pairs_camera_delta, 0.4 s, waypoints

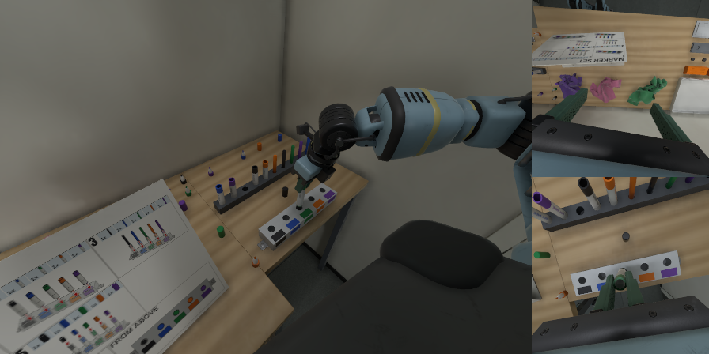R 103 24 554, -17 57 80, 76 -44 48, 19. L -502 6 43, 0 74 67, -86 35 -38, 110. Base. Head -31 42. Camera 524, 0 -74 -67

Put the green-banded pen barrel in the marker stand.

R: position x=+1 y=+4 z=+2 rotation rx=-0.1 ry=+0.1 rz=-0.1 grip=-19 | L: position x=-1 y=+0 z=+0 | base forward=+0 left=+0 turn_left=+0.0
